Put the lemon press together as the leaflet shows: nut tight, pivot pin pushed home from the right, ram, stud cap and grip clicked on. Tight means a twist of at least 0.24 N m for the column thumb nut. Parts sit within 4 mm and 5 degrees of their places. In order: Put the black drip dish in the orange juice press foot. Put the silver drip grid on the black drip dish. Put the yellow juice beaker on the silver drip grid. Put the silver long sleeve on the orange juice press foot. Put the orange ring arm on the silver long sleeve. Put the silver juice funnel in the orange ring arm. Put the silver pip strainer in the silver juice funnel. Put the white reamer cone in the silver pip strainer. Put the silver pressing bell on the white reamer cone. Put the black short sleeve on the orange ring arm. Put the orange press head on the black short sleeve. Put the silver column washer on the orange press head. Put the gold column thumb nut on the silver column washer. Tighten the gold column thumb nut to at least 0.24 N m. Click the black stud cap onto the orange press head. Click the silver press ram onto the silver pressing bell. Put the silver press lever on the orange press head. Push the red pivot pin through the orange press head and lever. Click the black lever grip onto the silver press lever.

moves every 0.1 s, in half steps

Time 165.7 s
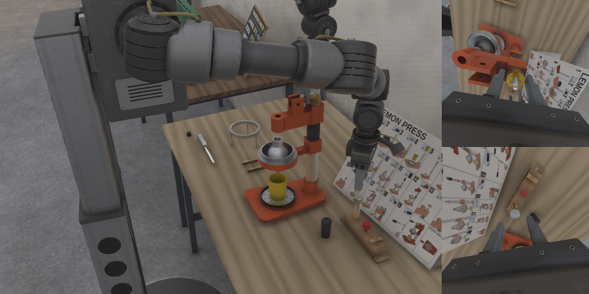C533 R581704506500600500456500410045e555599464 L555661549500600500591500541041e526568596

L500498500500388500500e500500500
L500500500500386500500e500504502
L500500500500388500500e500498500
L500500500500394500500
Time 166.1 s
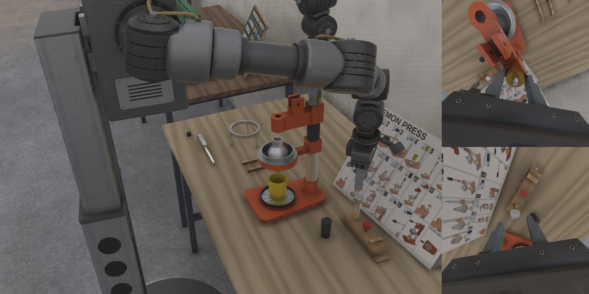C533 R581704506500600500456500410045e555598464 L555661549500600500533500594041e526568596

L500500500500432500500
L498500500500472500500
hold
L500498500500500500481
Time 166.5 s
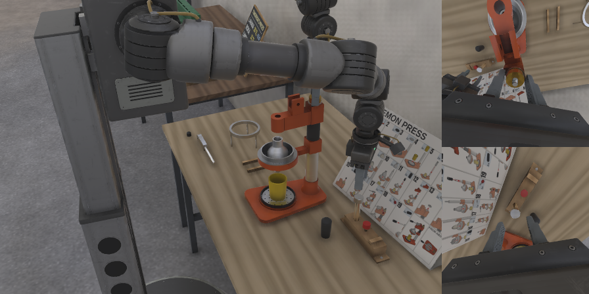C533 R581704506500600500456500410045e555599464 L555661549500600500512500599041e526570597

hold
hold
hold
L500500500500508500500
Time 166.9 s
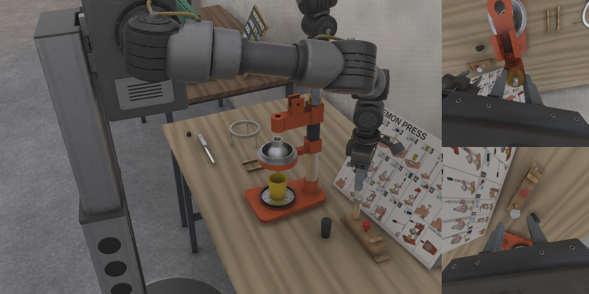C533 R581704506500600500456500410045e555599464 L555661549500600500513500599032e526569597

L500500500500546500500
L500500500500586500500e499476492
L500500500500606500500
L500500500500610500500
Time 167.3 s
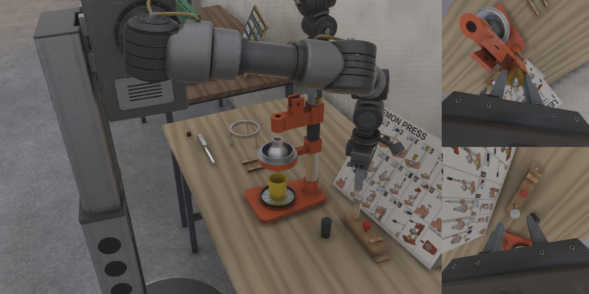C533 R581704506500600500456500410045e555599464 L555661549500600500567500574032e525566595

L500500500500612500500e498470486
L500500500500612500500
L500500500500614500500
L500500500500612500500e497474482
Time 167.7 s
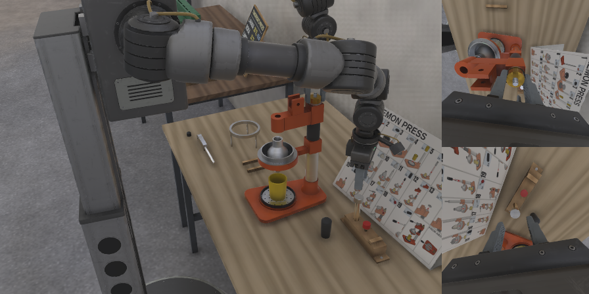C533 R581704506500600500456500410045e555599464 L555661549500600500600500502032e525560593

L500500500500612500500
L500500500500610500500
L500500500500610500500e498486490
L500500500500612500500
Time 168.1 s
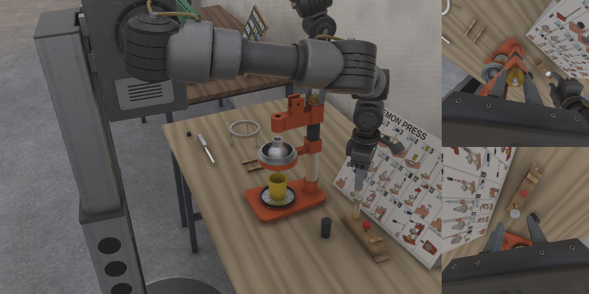C533 R581704506500600500455500410045e555599464 L555661549500600500571500430032e524556590

L500500500500612500500e499496496
L500500500500614500500
L500500500500612500500e500502502
L500500500500612500500e501506506
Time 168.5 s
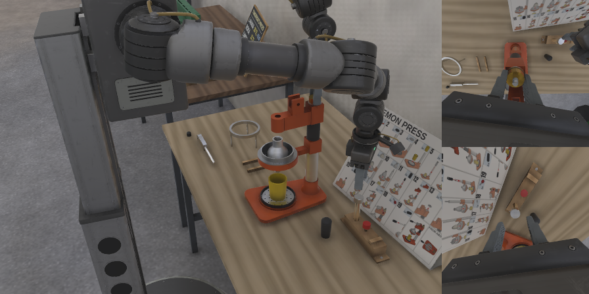C533 R581704506500600500456500410045e555599464 L555661549500600500498500400031e524555589

L500500500500612500500
L500500500500614500500e500502500
L500500500500612500500
L500500500500612500500e500502502
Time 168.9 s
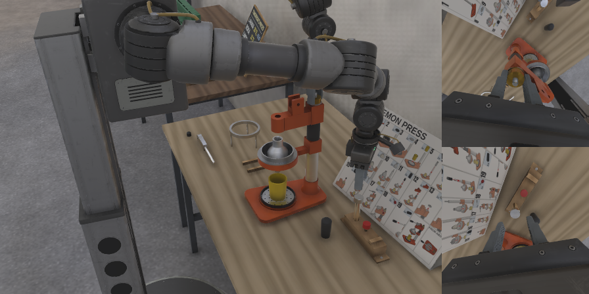C533 R581704506500600500456500410045e555599463 L555661549500600500426500432031e524555589

L500500500500612500500e501504506
L500500500500614502500
L500500500500614502500e500502500
L500500500500614502500
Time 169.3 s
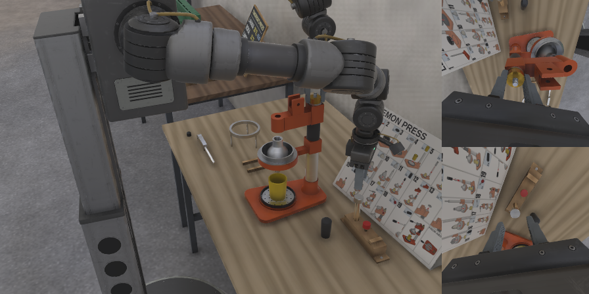C533 R581704506500600500456500410045e555599464 L555661549500600500400500506031e524555589

L500500500500612502500e500502502
L500500500500608502500
L500500500500570502500
L500500500500528502500
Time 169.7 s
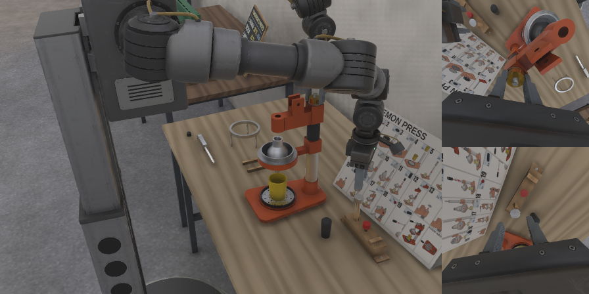C533 R581704506500600500456500410045e555599464 L555661549500600500421500561031e524554588

hold
hold
L500500500500528500500
L500500500500552500500
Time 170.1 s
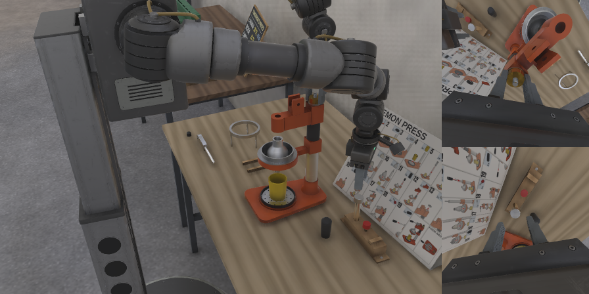C533 R581704506500600500456500410045e555599464 L555661549500600500429500571031e524554588

L500500500500542500500
hold
hold
hold
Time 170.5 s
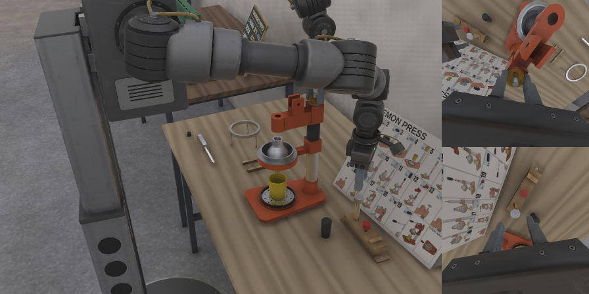C533 R581704506500600500456500410045e555599464 L555661549500600500439500579031e524552587

L500500500500530500500
L500500500500552500500
L500500500500542500500
hold
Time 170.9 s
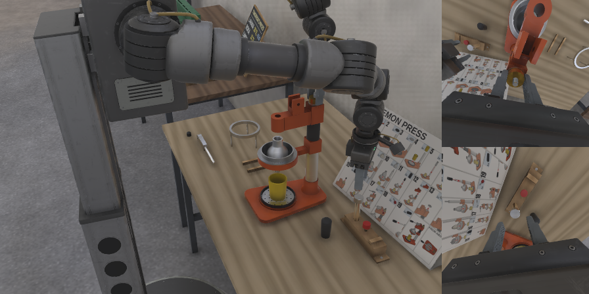C533 R581704506500600500456500410045e555599464 L555661549500600500459500591031e523551586

hold
hold
L500500500500502500510
hold
hold
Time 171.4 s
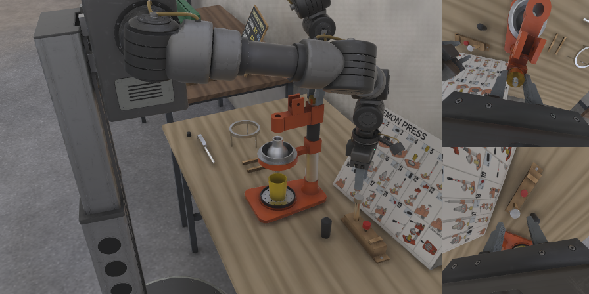C533 R581704506500600500456500410045e555599464 L555661549500600500460500592039e523551586

hold
hold
hold
L498500500500476500500
L500500500500434500500
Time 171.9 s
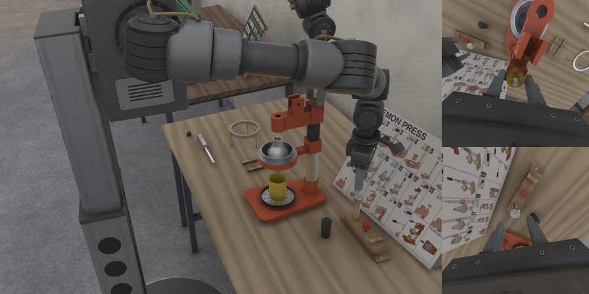C533 R581704506500600500456500410045e555599464 L555661549500600500449500586041e523551586

L500500500500402500500
L500500500500392500500
L500500500500388500500
L500500500500390500500
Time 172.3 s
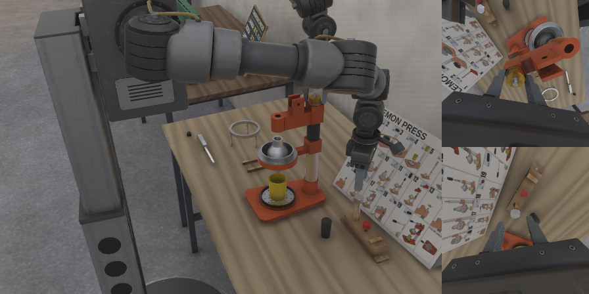C533 R581704506500600500456500410045e555599464 L556661549500600500403500525041e524557590

L498500500500414500500
L500500500500454500500
L500500500
hold
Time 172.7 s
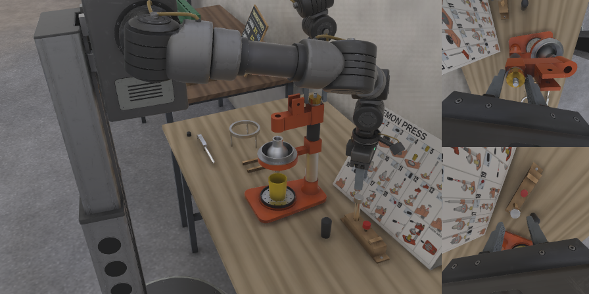C533 R581704506500600500456500410045e555599464 L555661549500600500400500495041e525560592

L498498500502502500481
hold
L500500500
hold
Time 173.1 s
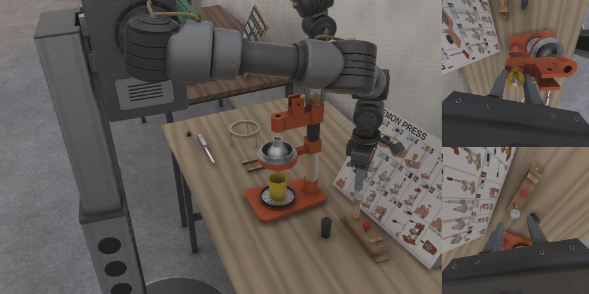C533 R581704506500600500456500410045e555599464 L555661549500600500400500496033e525559592

L500500500500524500500
L500500500500566500500
L500500500498576500500
L500500500500544500500
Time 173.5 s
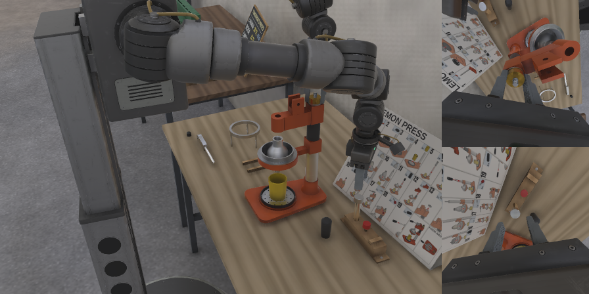C533 R581704506500600500456500410045e555599464 L555661549500600500406500534031e525557591

hold
hold
L500500500500538500490
L500500500500572502500
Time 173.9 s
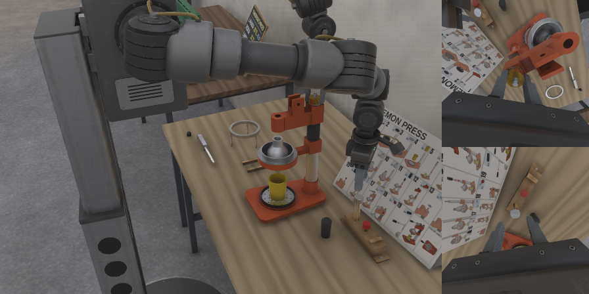C533 R581704506500600500456500410045e555599464 L555661549500600500414500550031e524556590

L500500500500560502500
hold
hold
L500500500500504500500
hold
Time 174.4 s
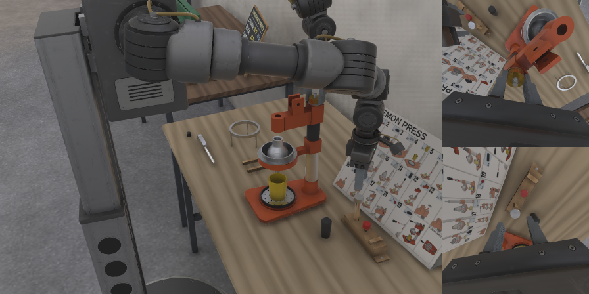C533 R581704506500600500456500410045e555599464 L555661549500600500423500564031e524555589

hold
L500500500500524500500e498490490
L500500500500542500500
L500500500500534500500
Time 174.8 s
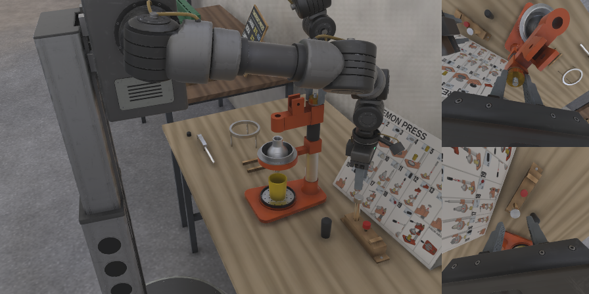C533 R581704506500600500456500410045e555599464 L556661549500600500434500575032e524553588

hold
hold
L500500500500506500512
hold
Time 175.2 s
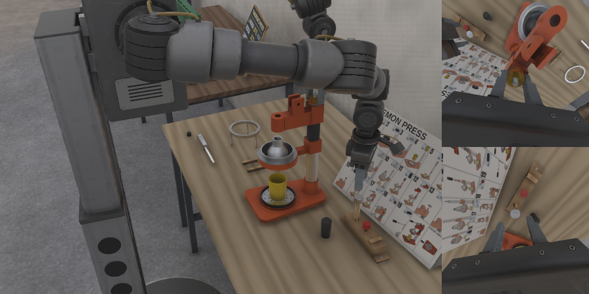C533 R581704506500600500456500410045e555599464 L555661549500600500436500577038e524553587

hold
hold
L498498500
L498490500
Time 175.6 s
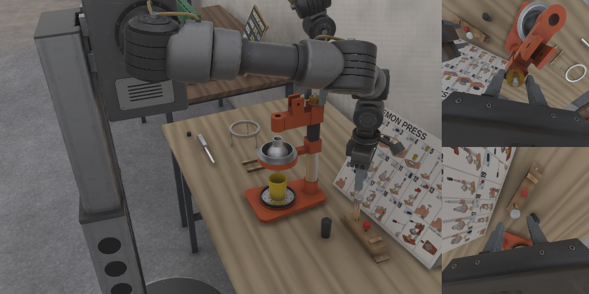C533 R581704506500600500456500410045e555599464 L555661549500600500438500578044e524553587

L500480500
L500466500
L498454502
L488438512500494500500
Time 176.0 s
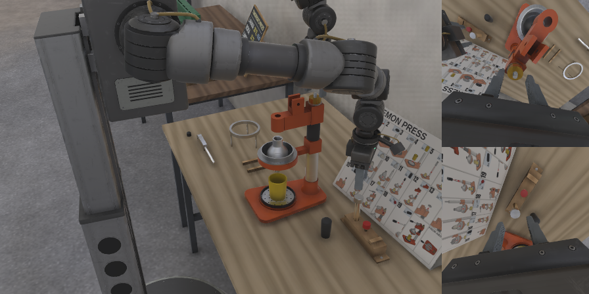C533 R581704506500600500456500410045e555599464 L555653549500600500438500578044e522548588

L474434525500486500500
L455462543500476500500
L437502560500468502500
L430536565500466502500
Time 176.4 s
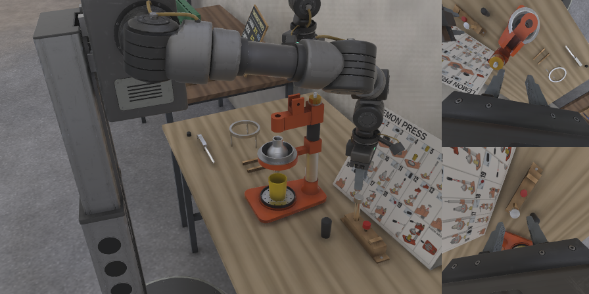C533 R581704506500600500456500410045e555599464 L545648559500600500424500565044e518541599

L431554567500464500500
L433560567500464500500e492552583
L430558565500464500500e489558585
L430558565500464500500e484566584
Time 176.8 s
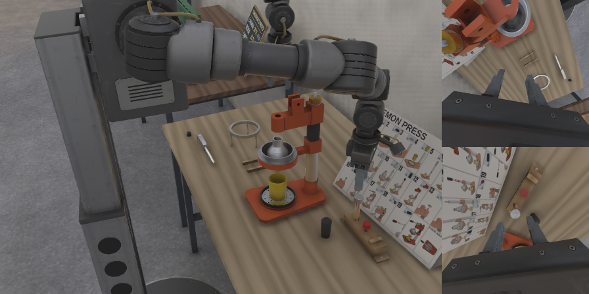C533 R581704506500600500456500410045e555599463 L531660572500600500410500544044e516551616

L430558565500466500500e480568581
L431560567500464502500e471578586
L430560565500464502500e465578579
L431560567500464500500e455576579
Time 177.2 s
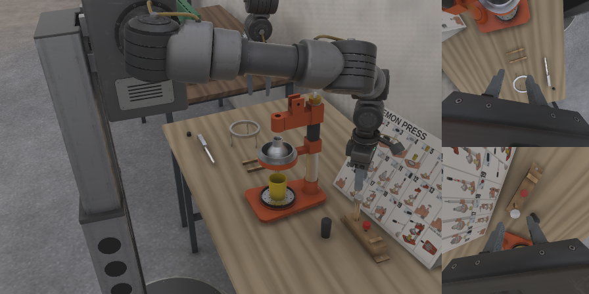C533 R581704506500600500456500410045e555599463 L516673586500600500402500519044e510566633

L430558565500466500500e447580578
L428560565500464500500e437574578
L430558565500464500500e427570570
L430558565500464500500e413572572
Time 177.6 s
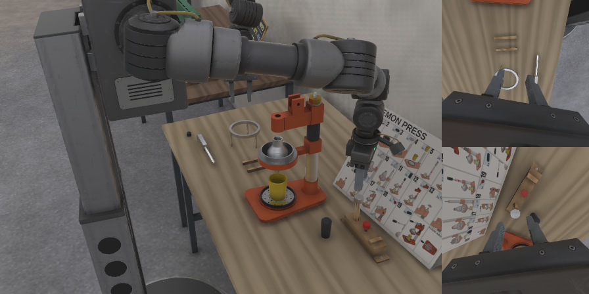C533 R581704506500600500456500410045e555598464 L502685600500600500400500493044e497581650

L430558565500466500500
L432558565500466500500e397560561
L433558567502464500500e390554556
L431558567502464500500e389540550
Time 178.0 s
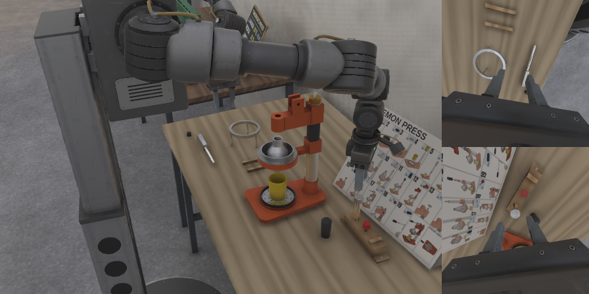C533 R581704506500600500456500410045e555599464 L487698614500600500405500467044e475594663

L430558565500464500500e393526539
L430558563500464500500e398518532
L432558565500464498500e399512526
L432558565500466498500
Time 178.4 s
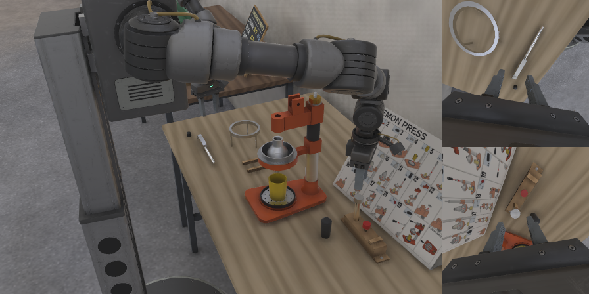C533 R581704506500600500456500410045e555599464 L473710628500600500417500444044e454599670

L430558565500466500500e409514512
L430558565500464500500
L431558567500464498500
L436554562500466498500
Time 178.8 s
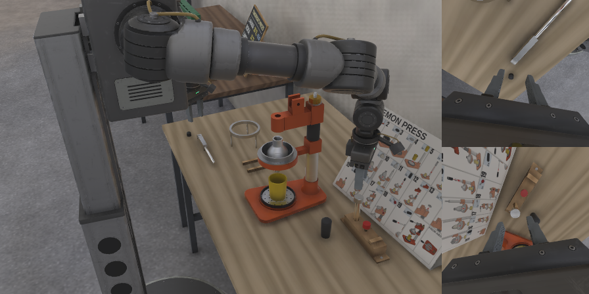C533 R581704506500600500456500410045e555599464 L458723642500600500434500425044e438601672

L441550555500470500500
L455538543500476500500
L472524527500484500500
L488510512
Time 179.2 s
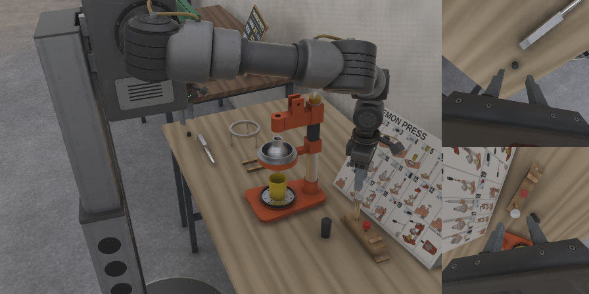C533 R581704506500600500456500410045e555599464 L450730650500600500446500416044e433603671

hold
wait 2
L500500500
R500504500 L500506500
R500514500 L500514498
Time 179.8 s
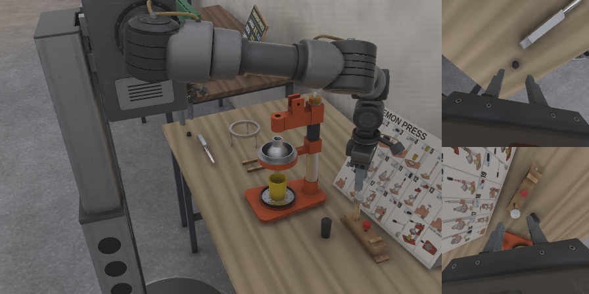C533 R581704506500600500456500410045e555599464 L450730650500600500446500416044e433603671

R500530500 L502528498
R500546500 L504544497
R500554498502500502500 L502552500
R502552500 L502550500
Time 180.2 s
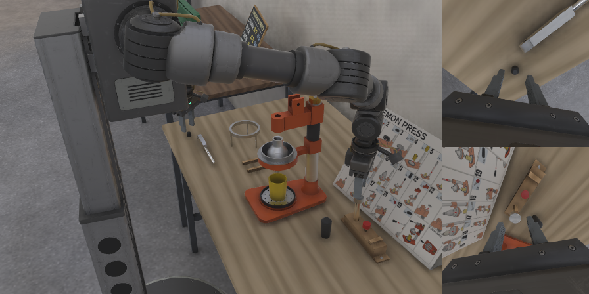C533 R581712506499600500456500410045e553605466 L450739649500600500446500416044e437610669

R502542500 L502540500
R500528500 L502528498
R500516498 L500516500
hold
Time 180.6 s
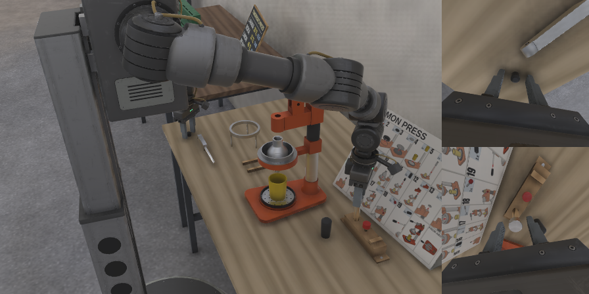C533 R582719506499600501456500410045e551610469 L450745649500600500446500416044e440616667

hold
hold
R500500500500500500460 L500500500500498500460
R500500500500500500460 L500500500500498500460
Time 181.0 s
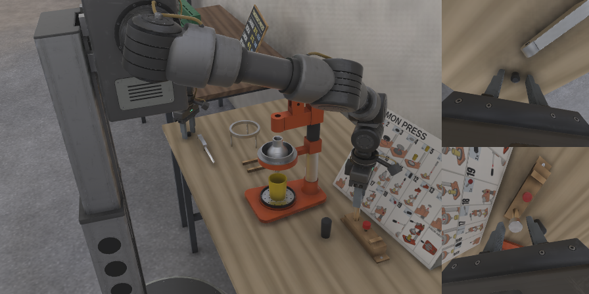C533 R582719506499600501456500410037e551611469 L450745650500600500447500415044e440616667

R498500500500500500460 L500500498500500500460
R500500500500500500470
L500500500500500500470
hold
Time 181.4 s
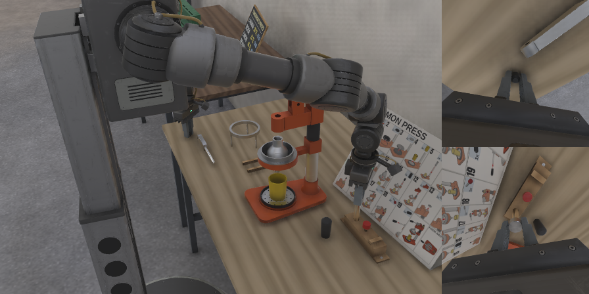C533 R582719506499600501456500410025e551611469 L450745649500600500447500415017e440616667

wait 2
R500492500 L500494500
R500482500 L500484500
R500460500 L500472500
R500438498 L500462500e490470512
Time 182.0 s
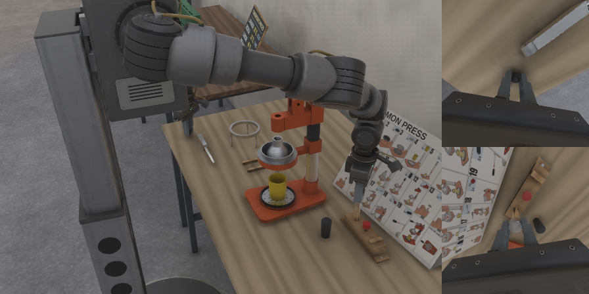C533 R582716506499600501456500410025e552608467 L451742650500600500447500415017e438613668

R500434498 L500464498e492470512
R500448498e514458485 Le497484507
R498470500e507474493
R500486500e504488499
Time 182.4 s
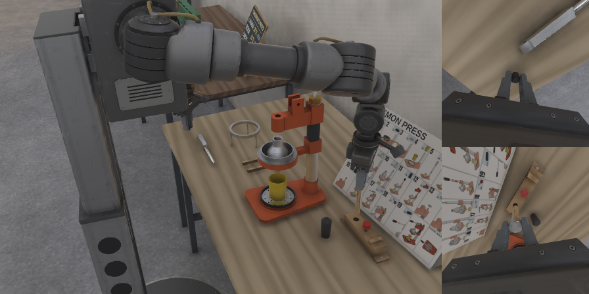C533 R581705506500600501456501410025e555599463 L450738649500600500447500415017e437609669

hold
hold
hold
hold
L507492493500498500500
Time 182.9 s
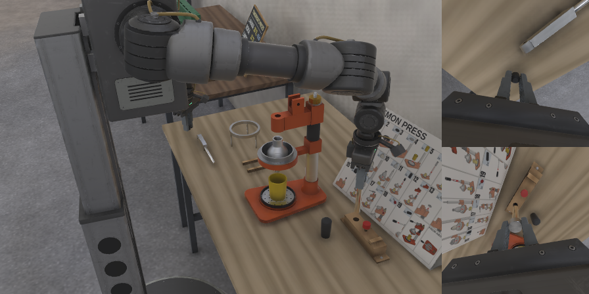C533 R581705506499600501456500410025e555599464 L451738649500600500447500415017e438609669

L519480480500496500500
L538464465502492500500
L554452450500488500500
L562444438500484500500
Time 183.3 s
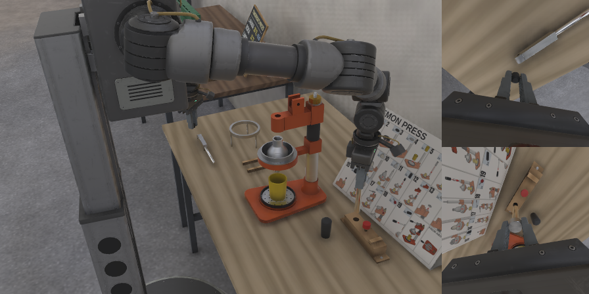C533 R581705506499600501456500410025e555599464 L458731643500600500452500412017e439607670

L566440436500484500500
L568440435500484500500
L566440436500484500500
L568440435500484500500e573496487
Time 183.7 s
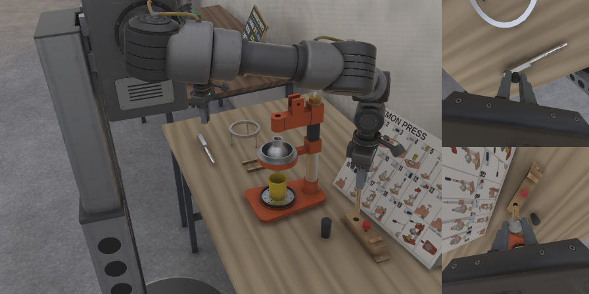C533 R581705506499600501456500410025e555599463 L472719629501600500463500407017e448606669

L568440435500484502500e584494483
L568440435500484502500e592492478
L565440434500482500500e592490471
L566440436500482500500e597484465
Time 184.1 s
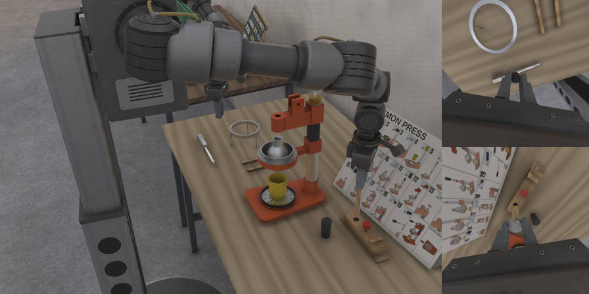C533 R582705506499600501456500410025e555599463 L486706616500600500474500404017e466604665

L566440436500484500500
L568440435500484502500
L567438433500482502500
L567438433500482500500e595454443
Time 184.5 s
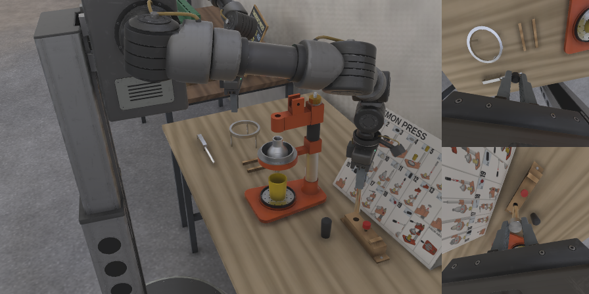C533 R581705506499600501456500410025e555599464 L500693602500600500485500401017e486599656

L565440434500484500500e592442437
L566440436500484500500e582438437
L566438436500484500500e575430432
L566440436500484500500e567430429
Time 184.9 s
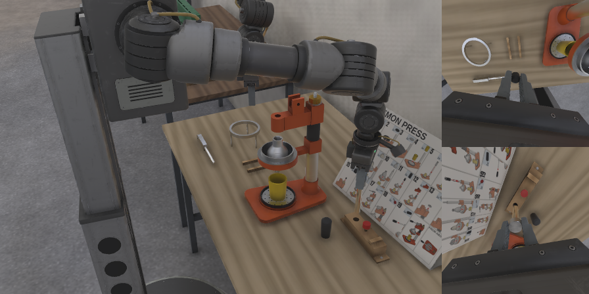C533 R582705506499600501456500410025e555599463 L514680588500600500497500400017e504586642

L566440436500484500500
L566440436498484500500
L568438435498484500500e540436430
L566438438500484500500e537430424
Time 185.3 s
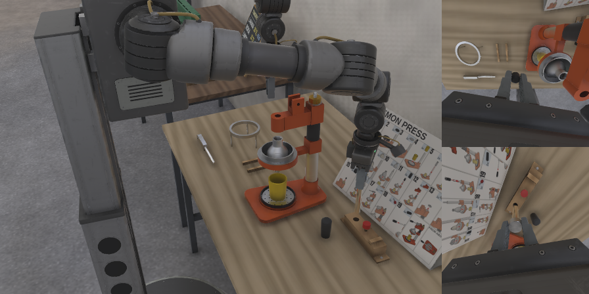C533 R581705506499600501456500410025e555599463 L528668575500600500509500400017e514573628

L566438436500484500500e531440425
L565440434500484498500e526456430
L566440436500484498500e521446425
L568446435500484500500e518446420
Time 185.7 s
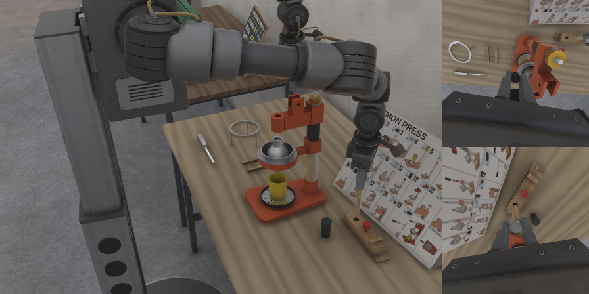C533 R582705506499600501456500410025e555599463 L542655561500600500521500402017e520561612

L566458438500484500500
L557486445500486498500
L545512455500488498500
L524518477
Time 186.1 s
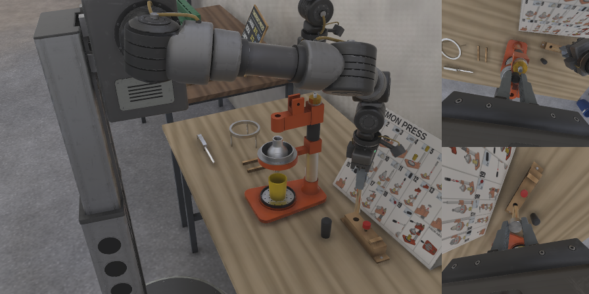C533 R582705506499600501456500410025e555599463 L554651549500600500531500405017e524559598

L509508494
hold
hold
hold
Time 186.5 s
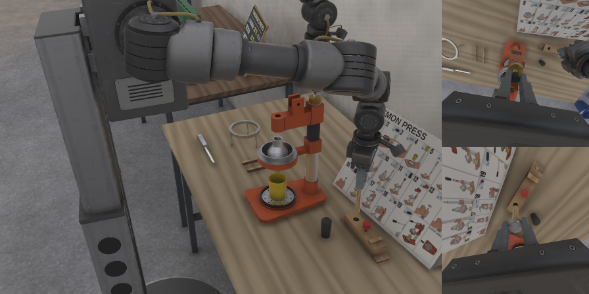C533 R581705506499600501456500410025e555599463 L555652549500600500531500405017e524559596

hold
L500504500
L500510500500498502500
L498516500
